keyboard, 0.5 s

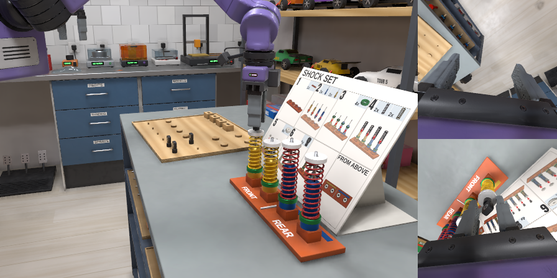R 109 223 824, 0 100 0, 35 0 94, 32. L -494 66 1401, 0 100 0, -86 0 50, 94. Base. Camera 1220, 0 31 95, 100 0 0

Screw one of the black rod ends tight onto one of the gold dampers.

R> q65
